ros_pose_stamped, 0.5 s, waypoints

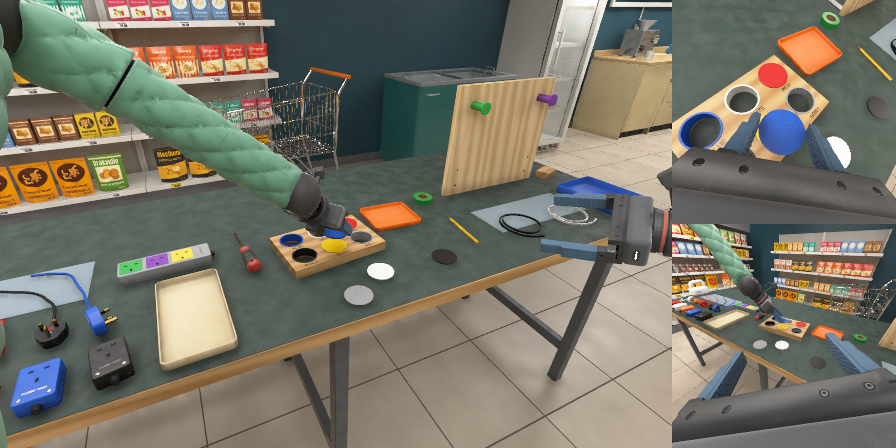R 782 -76 247, 20 96 -20, 95 -14 27, 110. L 857 361 91, 70 -6 -72, -6 -100 2, 64. Camera 146 38 550, 79 36 -50, 41 -91 0
right_pose: {position: {x: 0.7818, y: -0.0764, z: 0.2466}, orientation: {x: -0.526, y: -0.568, z: -0.541, w: 0.329}}
right_gripper: {position: 0.1100}
left_pose: {position: {x: 0.8570, y: 0.3607, z: 0.0914}, orientation: {x: 0.926, y: -0.026, z: 0.376, w: 0.020}}
left_gripper: {position: 0.0638}

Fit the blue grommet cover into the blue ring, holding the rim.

right_pose: {position: {x: 0.7818, y: -0.0763, z: 0.2466}, orientation: {x: -0.526, y: -0.568, z: -0.541, w: 0.329}}
left_pose: {position: {x: 0.8506, y: 0.4730, z: 0.0764}, orientation: {x: 0.933, y: 0.076, z: 0.350, w: -0.027}}
left_gripper: {position: 0.0549}
